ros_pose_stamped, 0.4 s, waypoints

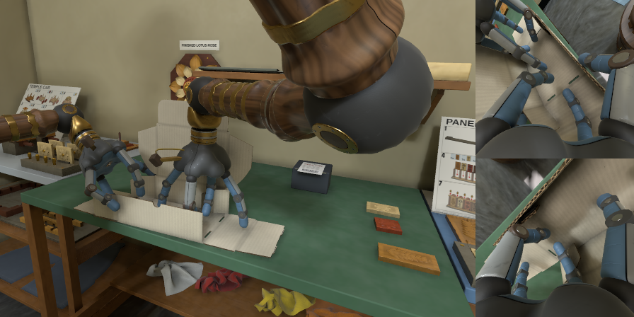R 656 -94 33, 3 4 -100, 100 9 3, 21, tips 0 -26 179, 110 0 179, -6 15 181, -110 0 179. L 631 86 51, 1 -78 -63, -100 -1 -1, 153, tips 0 72 176, 15 0 178, 1 -100 179, -38 1 176. Base. Camera 80 -422 360, 89 37 -27, 39 -92 4
right_pose: {position: {x: 0.6562, y: -0.0942, z: 0.0335}, orientation: {x: -0.675, y: -0.738, z: -0.024, w: 0.004}}
right_gripper: {position: 0.0212}
right_thumb: {thumb_x: 0.0000, thumb_y: -0.0256, thumb_z: 0.1788}
right_index: {index_x: 0.1101, index_y: 0.0001, index_z: 0.1788}
right_middle: {middle_x: -0.0058, middle_y: 0.0151, middle_z: 0.1811}
right_ring: {ring_x: -0.1100, ring_y: 0.0000, ring_z: 0.1786}
left_pose: {position: {x: 0.6309, y: 0.0863, z: 0.0506}, orientation: {x: 0.639, y: -0.638, z: 0.308, w: 0.300}}
left_gripper: {position: 0.1529}
left_thumb: {thumb_x: 0.0000, thumb_y: 0.0721, thumb_z: 0.1757}
left_index: {index_x: 0.0147, index_y: -0.0004, index_z: 0.1784}
left_middle: {middle_x: 0.0010, middle_y: -0.1004, middle_z: 0.1793}
left_ring: {ring_x: -0.0376, ring_y: 0.0011, ring_z: 0.1762}
base: {forward: 0.0000, left: 0.0000, turn_left: 0.000}

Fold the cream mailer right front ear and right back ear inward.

right_pose: {position: {x: 0.6570, y: -0.1065, z: 0.0403}, orientation: {x: -0.675, y: -0.737, z: -0.039, w: 0.006}}
right_gripper: {position: 0.0543}
right_thumb: {thumb_x: 0.0000, thumb_y: -0.0376, thumb_z: 0.1788}
right_index: {index_x: 0.1004, index_y: 0.0001, index_z: 0.1788}
right_middle: {middle_x: 0.0002, middle_y: 0.0381, middle_z: 0.1791}
right_ring: {ring_x: -0.1002, ring_y: 0.0000, ring_z: 0.1786}
left_pose: {position: {x: 0.6301, y: 0.0839, z: 0.0432}, orientation: {x: 0.635, y: -0.633, z: 0.316, w: 0.309}}
left_gripper: {position: 0.1372}
left_thumb: {thumb_x: 0.0000, thumb_y: 0.0597, thumb_z: 0.1758}
left_index: {index_x: 0.0143, index_y: -0.0003, index_z: 0.1782}
left_middle: {middle_x: 0.0007, middle_y: -0.0916, middle_z: 0.1811}
left_ring: {ring_x: -0.0536, ring_y: -0.0054, ring_z: 0.1802}
base: {forward: 0.0000, left: -0.0001, turn_left: 0.000}
